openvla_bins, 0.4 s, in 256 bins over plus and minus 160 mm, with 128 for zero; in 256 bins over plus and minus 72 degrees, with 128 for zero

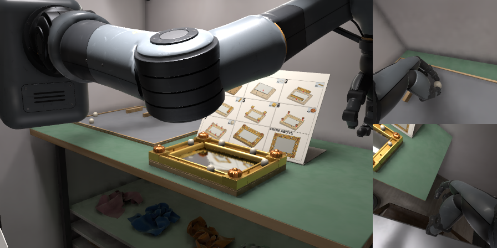R 290 16 615, -35 94 -3, 71 29 65, 28, tips 17 16 108, 27 77 109, 6 44 74, -13 40 66. L -85 -77 1664, 33 93 17, 7 16 -98, 4, tips 16 -32 123, 25 -61 125, 6 -44 66, -13 -41 58. Base. Camera 393, 1 -97 -25

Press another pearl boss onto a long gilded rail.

128 128 128 128 128 128 75 128 128 128 128 128 128 128 128 128 128 128 128 133 107 69 128 149 133 0 128 128 128 128 128 128 128 127 127 128 128 128 128 128 128
